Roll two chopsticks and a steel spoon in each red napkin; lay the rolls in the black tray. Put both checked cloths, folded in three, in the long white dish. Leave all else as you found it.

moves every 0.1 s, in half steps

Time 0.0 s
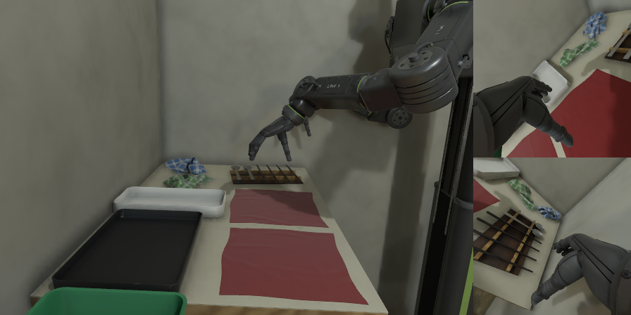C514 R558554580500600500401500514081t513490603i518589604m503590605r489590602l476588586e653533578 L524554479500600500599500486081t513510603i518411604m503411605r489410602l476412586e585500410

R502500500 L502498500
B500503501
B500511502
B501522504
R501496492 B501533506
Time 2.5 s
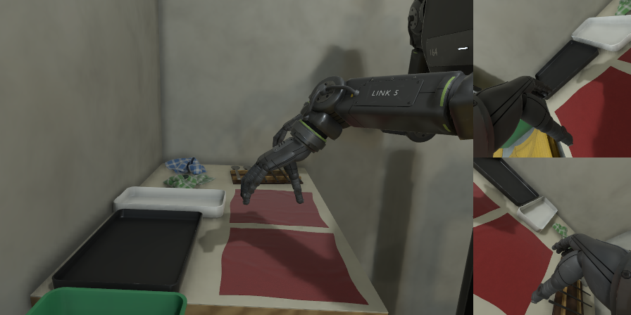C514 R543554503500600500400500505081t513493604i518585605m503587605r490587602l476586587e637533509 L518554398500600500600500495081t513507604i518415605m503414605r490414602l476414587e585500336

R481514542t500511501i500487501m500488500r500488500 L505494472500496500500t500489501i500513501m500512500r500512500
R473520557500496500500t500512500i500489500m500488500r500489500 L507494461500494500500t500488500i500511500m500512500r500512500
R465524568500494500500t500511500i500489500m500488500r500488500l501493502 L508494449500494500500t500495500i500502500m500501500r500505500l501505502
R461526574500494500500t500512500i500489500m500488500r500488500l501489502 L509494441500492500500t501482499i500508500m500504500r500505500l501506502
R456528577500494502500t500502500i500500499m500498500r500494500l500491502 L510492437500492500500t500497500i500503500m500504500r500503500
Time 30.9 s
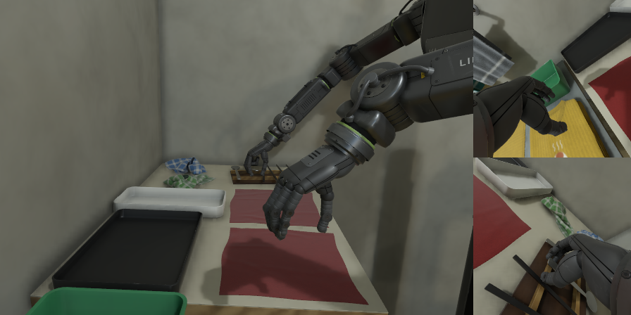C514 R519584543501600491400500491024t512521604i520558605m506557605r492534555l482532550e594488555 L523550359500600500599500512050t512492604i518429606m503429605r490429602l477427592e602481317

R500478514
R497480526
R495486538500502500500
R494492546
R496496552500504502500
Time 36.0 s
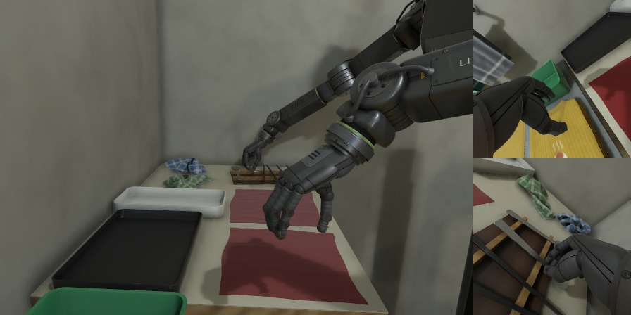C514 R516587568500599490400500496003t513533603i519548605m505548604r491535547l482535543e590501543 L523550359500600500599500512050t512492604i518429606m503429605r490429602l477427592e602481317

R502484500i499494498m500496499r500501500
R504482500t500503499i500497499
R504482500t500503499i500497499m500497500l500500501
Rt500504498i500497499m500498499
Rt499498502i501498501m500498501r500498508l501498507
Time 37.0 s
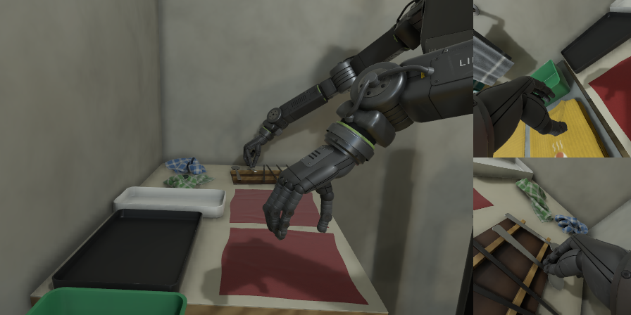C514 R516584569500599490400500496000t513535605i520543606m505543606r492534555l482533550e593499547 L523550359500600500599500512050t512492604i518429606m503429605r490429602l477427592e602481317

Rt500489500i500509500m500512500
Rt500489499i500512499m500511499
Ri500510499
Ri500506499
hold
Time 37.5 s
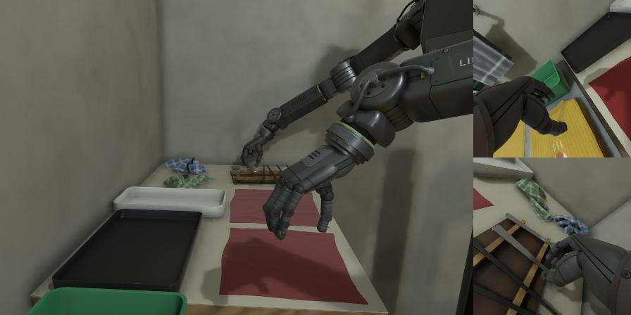C514 R516584569500599490400500496019t513524604i520556606m505555605r492534555l482533550e593499547 L523550359500600500599500512050t512492604i518429606m503429605r490429602l477427592e602481317

hold
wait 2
R502504498
R504508499500502500500
R504512499
R504512500
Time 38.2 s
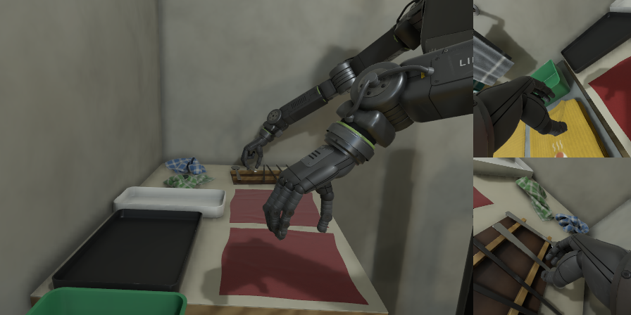C514 R516585569500599490400500497020t513523604i520556605m505555605r492534555l482533550e592500546 L523550359500600500599500512050t512492604i518429606m503429605r490429602l477427592e602481317

R502512498500502500500
R502512498
R502510498500502500500
R502508498500502500500
hold
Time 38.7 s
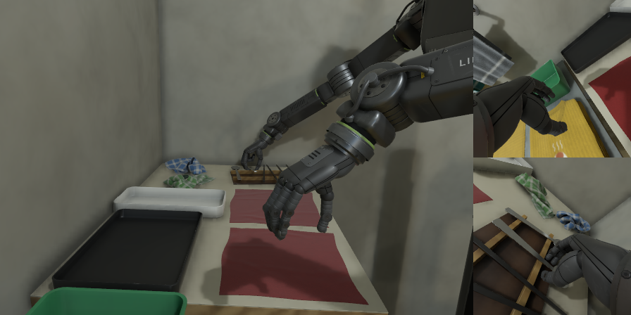C514 R516588569500599490400500498020t513523604i520556605m505555605r492534555l482533550e590502543 L523550359500600500599500512050t512492604i518429606m503429605r490429602l477427592e602481317

hold
R504498500
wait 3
Rt500503500i500497500m500497500
Rt500504500i500495500m500496500
Rt500504500m500496500
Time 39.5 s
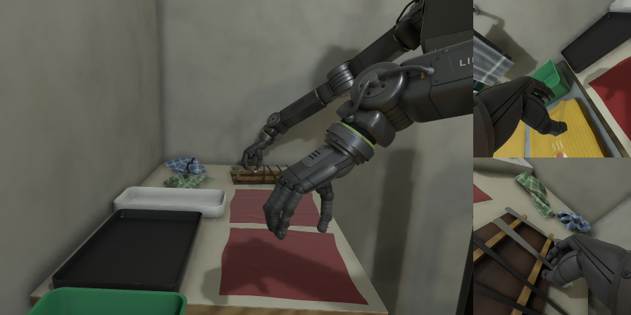C514 R516588569501599490400500498014t513526604i520553605m505553605r492534555l482533550e590502542 L523550359500600500599500512050t512492604i518429606m503429605r490429602l477427592e602481317

Rt500503500i500495500m500496500
Rt500503500i500495500m500496500
Rt500503500i500495500m500496500
Rt500503500i500495500m500495500
Rt500503500i500494500m500495500
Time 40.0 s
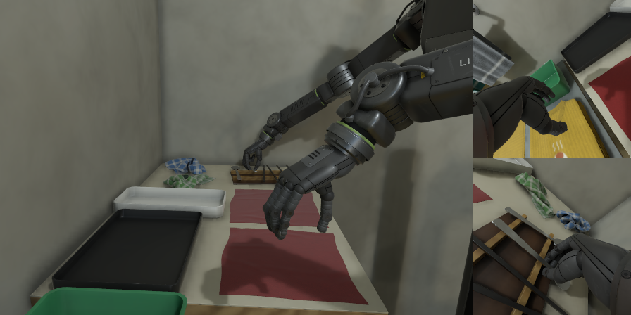C514 R516588569500599490400500498005t513529604i521546606m505547605r492534555l482533550e590502542 L523550359500600500599500512050t512492604i518429606m503429605r490429602l477427592e602481317

Rt499500500i499499500m500499500
Rt500505499i499497499m500499499r500500499l500500499
Rt501509497i498497498m500499498r500500497l500500498
Ri499497498
Rt501509498i499496499m500496499l501500498
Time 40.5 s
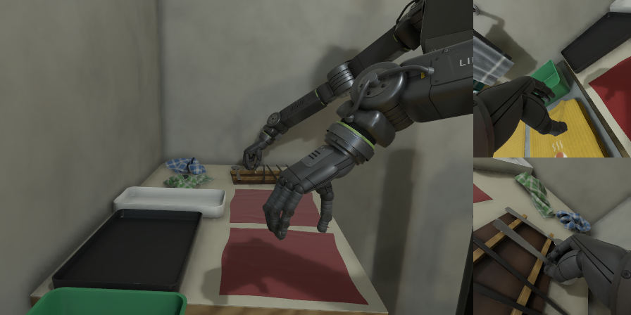C514 R516588569501599490400500498000t513535603i519543605m505545604r492534553l482533548e590502542 L523550359500600500599500512050t512492604i518429606m503429605r490429602l477427592e602481317

Rt500504499i500497499r500500498l501500498
Rr500500498
Rt500503499m500498499r500500498l500500498
Ri499497499r500500498l500500498
hold
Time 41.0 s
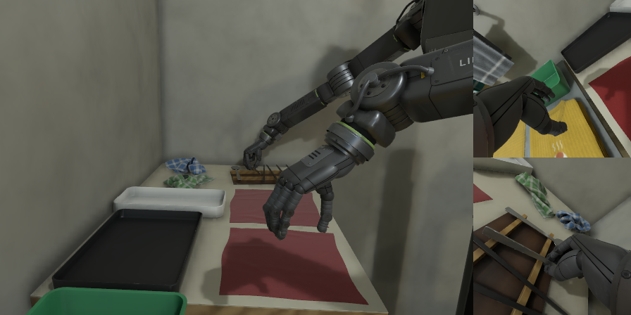C514 R516588569501599490400500498000t513535603i519542605m505543604r492534550l482533545e590502542 L523550359500600500599500512050t512492604i518429606m503429605r490429602l477427592e602481317

Rr500501498l500501499
Rl500501499
hold
R502496498r500501499l500501499
R502492498
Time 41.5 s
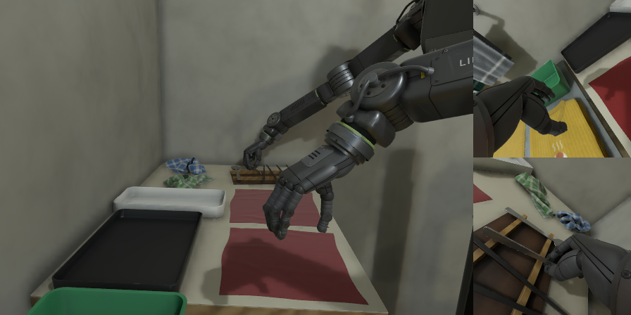C514 R516588569500599490400500498000t513535603i519542605m505543604r492535548l482534544e590502542 L523550359500600500599500512050t512492604i518429606m503429605r490429602l477427592e602481317

R502488498
R504488499
R504490499
hold
hold
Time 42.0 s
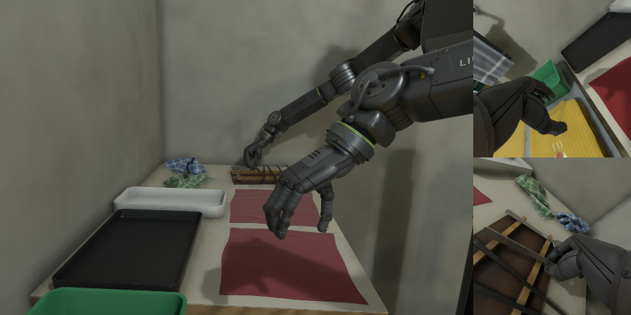C514 R516587568500599490400500498000t513535603i519542605m505543604r492535548l482535544e592501545 L523550359500600500599500512050t512492604i518429606m503429605r490429602l477427592e602481317

R502496500
hold
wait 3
Rt500501500i500499500
R502498498t500499500i500501500m500501500
hold
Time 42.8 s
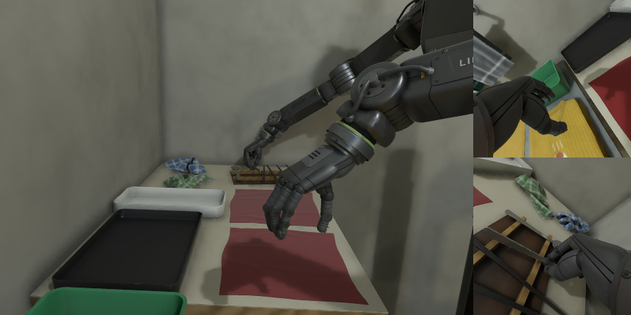C514 R516586569500599490400500498000t513534603i519543605m505544604r492535548l482535544e592501545 L523550359500600500599500512050t512492604i518429606m503429605r490429602l477427592e602481317

Rt500499500i500501500m500502500
Ri500504500m500503500r500500501l500500501
Rt500499501m500503501r500500502
Rt500498501r500500503
Ri500502500l500500501
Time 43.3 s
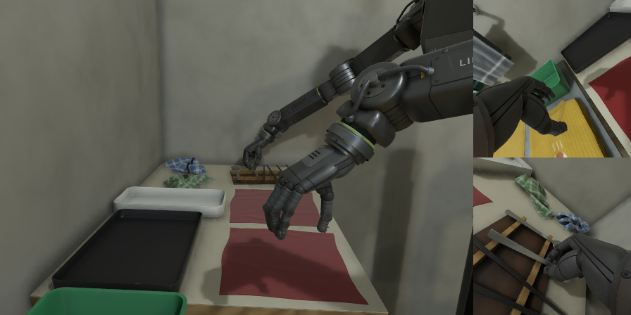C514 R516586568500599490400500498002t513532604i519547605m505547605r492535550l482535545e592501545 L523550359500600500599500512050t512492604i518429606m503429605r490429602l477427592e602481317

Rl500500501
Rr500499501
Rl500500501
hold
Rr500500501
Rl501499501
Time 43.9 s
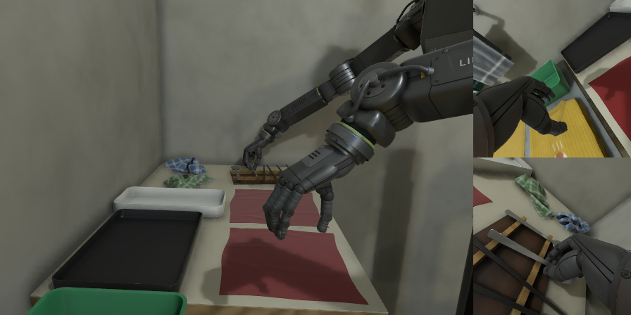C514 R516586569500599490400500498003t513532604i519548605m505547605r492534552l481535546e592501545 L523550359500600500599500512050t512492604i518429606m503429605r490429602l477427592e602481317

Rt500499500i500501500m500502500
hold
hold
hold
Rt500499500i500501500l500499501
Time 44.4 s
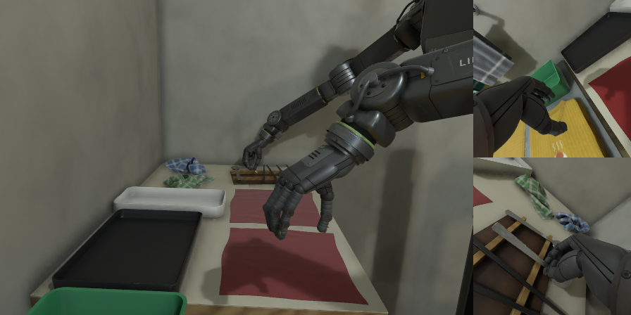C514 R516586568500599490400500498006t512531604i519549605m505549605r492534553l482534547e592501545 L523550359500600500599500512050t512492604i518429606m503429605r490429602l477427592e602481317

hold
hold
Rr500500501
Rt500499500r500500502l500500501
Rt500496500i501503500m500503500
R502498500500500504500l500500502
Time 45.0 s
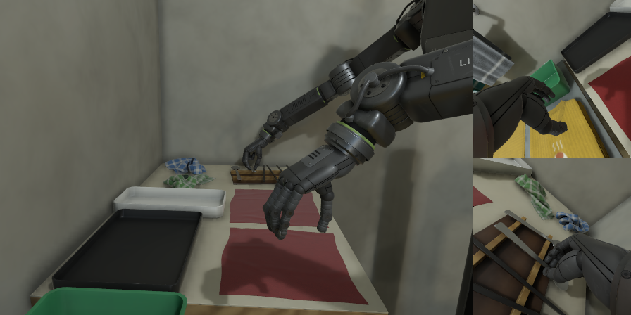C514 R516586569500599490400500498008t512529604i519550605m505550605r492534554l482533549e592501545 L523550359500600500599500512050t512492604i518429606m503429605r490429602l477427592e602481317

R504498499499502506500m500503500r500500501
R504498499499502510500
R506500499501502512500
R506500499500504516500
R506500497500504518500
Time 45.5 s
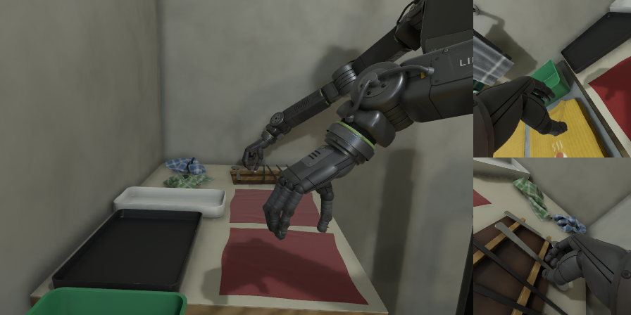C514 R516587568493599490400493499014t512526604i520552605m505552605r492534555l482533550e596502547 L523550359500600500599500512050t512492604i518429606m503429605r490429602l477427592e602481317

R504498499500504520500
R504498499500504520500
R504498499499504522500
R506500499499504522500
R504500499499502522500
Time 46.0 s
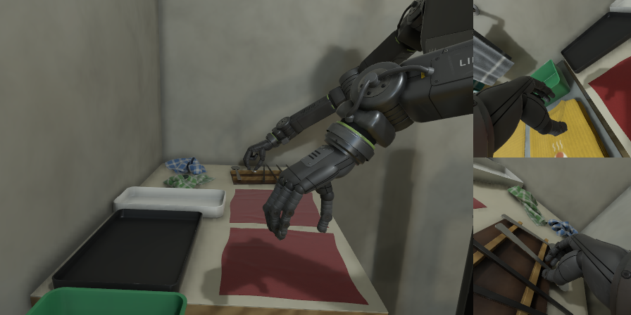C514 R516587568480597490402480502014t512526604i520552605m505552605r492534555l482533550e602506546 L523550359500600500599500512050t512492604i518429606m503429605r490429602l477427592e602481317

R504500499500502520500
R504500500502502520500
R506500499501502522500
R506500501501502522500
R506500501499502522500
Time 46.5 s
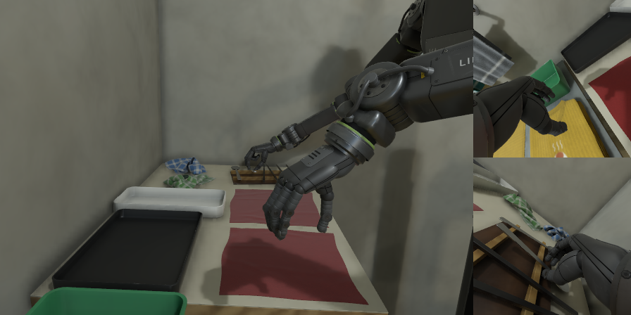C514 R516587568464593490407464504014t512526604i520552605m505552605r492534555l482533550e605512542 L523550359500600500599500512050t512492604i518429606m503429605r490429602l477427592e602481317

R506500501499502522500
R506500501500504520500
R506502499502504520500
R504502499502502520500
R504502500500502518500
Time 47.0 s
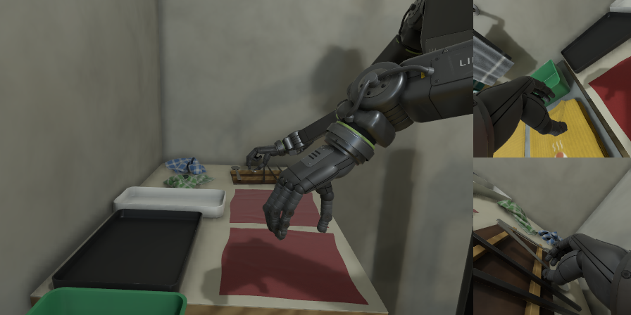C514 R517587569450586491414450505014t512526604i520552605m505552605r492534555l482533550e604516537 L523550359500600500599500512050t512492604i518429606m503429605r490429602l477427592e602481317

R504500499500502516500
R502498498500500498500
hold
hold
hold
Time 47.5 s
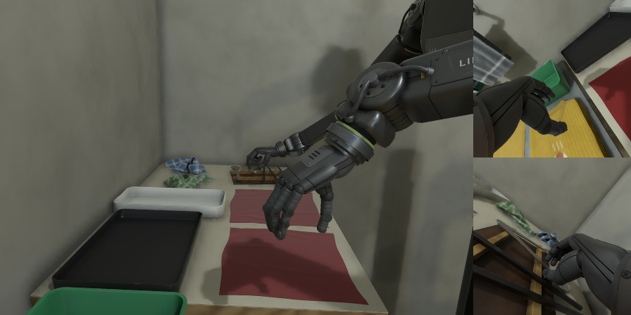C514 R517587569448585491415448505013t512527604i520552605m505552605r492534555l482533550e603516537 L523550359500600500599500512050t512492604i518429606m503429605r490429602l477427592e602481317

hold
hold
R500498500i500501500
R500498500500500496500t501505499i499499500m500498500
R500498498499500494500t501511497i499496499m500495498r500500498l500500498
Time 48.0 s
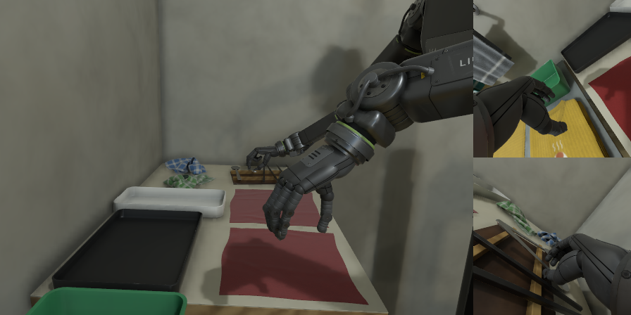C514 R517587568449586491414450505011t513528604i520552605m505552605r492534555l482533550e603516537 L523550359500600500599500512050t512492604i518429606m503429605r490429602l477427592e602481317

R498498498499500490500t502516495i499493498m499493497l501500498
R498498500499498490500i499493498m499494497r500500498
R500500500499498488500t499491502i501503501m500504502r500500502l500500501
R500500500499498488500t499488504r499500502
R500502500501500488500t499488504
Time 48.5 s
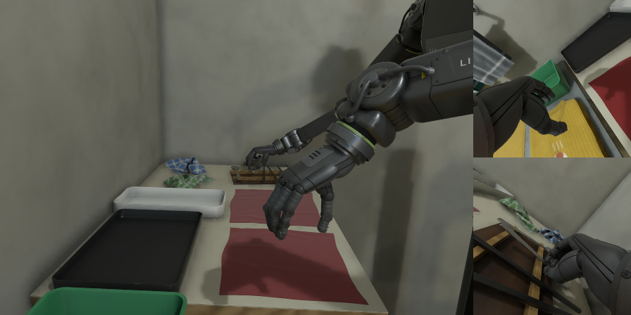C514 R516587568457590490410457505008t513530604i520551605m505550604r492534555l482533549e604515539 L523550359500600500599500512050t512492604i518429606m503429605r490429602l477427592e602481317

R500504500501500490500i500502501r500500501l500500501
hold
R502498498500500502500
Ri500499500
hold
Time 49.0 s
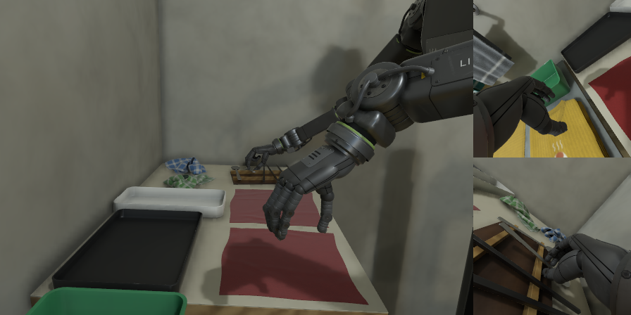C514 R516587569458590491409458505012t513528605i520552606m505552605r492534556l482533550e604514540 L523550359501600500599500512050t512492604i518429606m503429605r490429602l477427592e602481317

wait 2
Rt499498500
hold
Ri500499500
Rt500498500
Ri499499500
hold
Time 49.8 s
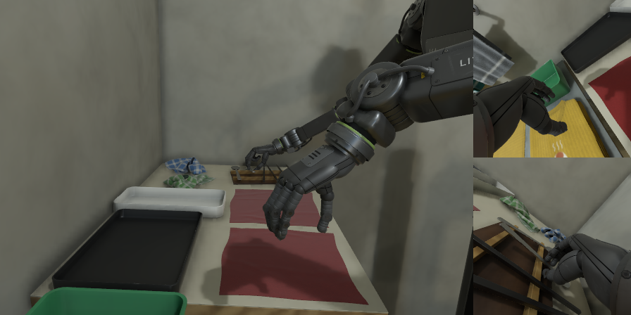C514 R516587568458590491409458505012t512527604i520552606m505552605r492534556l482533550e604514539 L523550359500600500599500512050t512492604i518429606m503429605r490429602l477427592e602481317

hold
R500500500500498496500i500499499
R500500500499498492500
R498500500499498488500
R496500500500498486500
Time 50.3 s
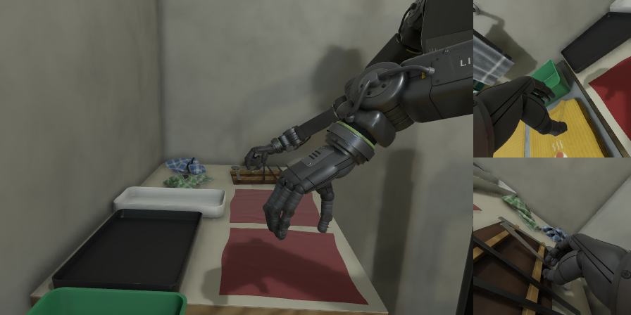C514 R516587568462592490407463504012t512527604i520551605m505552605r492534556l482533550e603513540 L523550359500600500599500512050t512492604i518429606m503429605r490429602l477427592e602481317

R496500500500498486500
R496500500500498486500t500499501
hold
hold
R500500500500500498500i500500501
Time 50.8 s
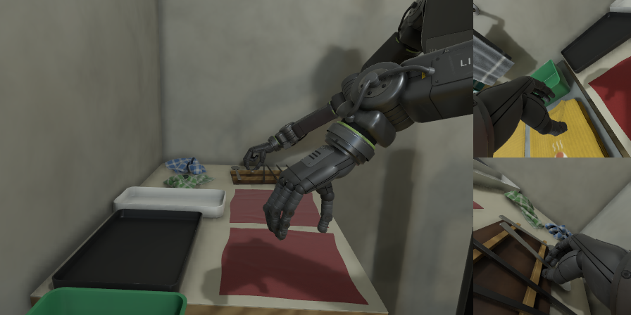C514 R515587568470595490405470503012t513527605i520551605m505552605r492534556l482533550e601511542 L523550359500600500599500512050t512492604i518429606m503429605r490429602l477427592e602481317

hold
hold
R502502500
hold
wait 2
Rt500502500i500498500
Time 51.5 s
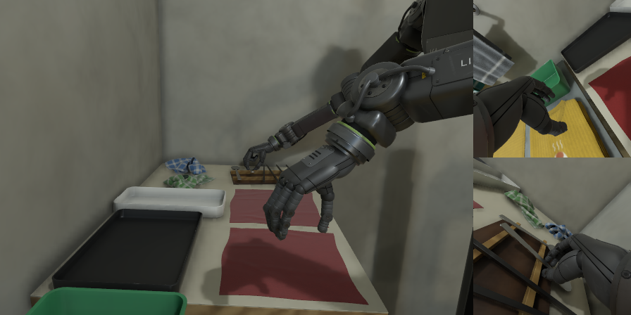C514 R515588568470595490405470503012t513527605i520551606m505552605r492534556l482533550e601510542 L523550359500600500599500512050t512492604i518429606m503429605r490429602l477427592e602481317

R502500500t500508498i500495499m500497499r500500499l500500499
Rt501516495i499492497m500493497r500500497l500500498
Rt502521492i498489496m500490496l501500498
Rt501511496i499494498m500494498l501501498
Rr500500498l501501498
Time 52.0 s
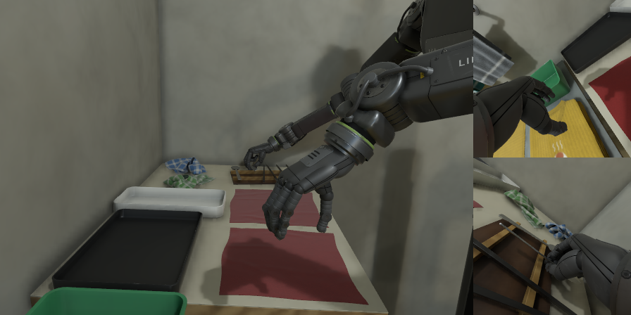C514 R515588569470595490405470503000t513539601i519545604m505545603r492534553l482533548e601511542 L523550359501600500599499512050t512492604i518429606m503429605r490429602l477427592e602481317

R502496498t501501500i500498500m500500501r500500498
Rt501508497i499494498m499497499r500500498l500500498
Rt500493503i501501501m500502502r500500504l500499503
Rt500498503i501497501m500498502
Rt500498502
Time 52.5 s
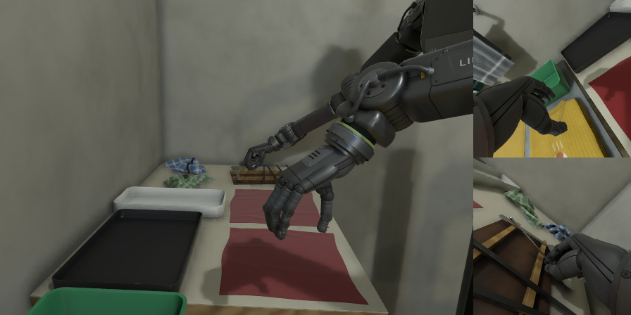C514 R515588568470595490405470503000t513537603i520546605m505546604r492534553l482533548e601511542 L523550359501600500599500512050t512492604i518429606m503429605r490429602l477427592e602481317

Rt500502500m500496500
Rt501509496i498494497m500496497r500500499
Rt502520490i497490495m499492494r500500497l500500498
Rt504528484i496487493m499489492
R502496498t504524486
